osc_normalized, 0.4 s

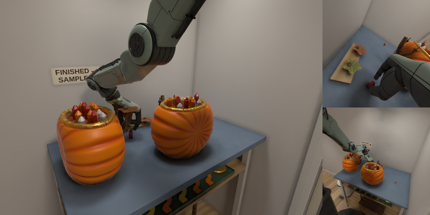R 611 -140 56, 0 0 -100, -48 -88 0, 12, tips 20 34 148, 21 78 150, 8 53 89, -13 48 80. Base. Camera -13 336 414, 64 -70 -31, -74 -68 2

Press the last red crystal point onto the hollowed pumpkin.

[-0.002, -0.001, -0.087, 0.000, 0.000, 0.000, 0.78, 0.000, 0.000, 0.000, 0.000, 0.000, 0.000, 0.000, 0.000, 0.000, 0.000, 0.000, 0.000, 0.000, 0.000, 0.000]
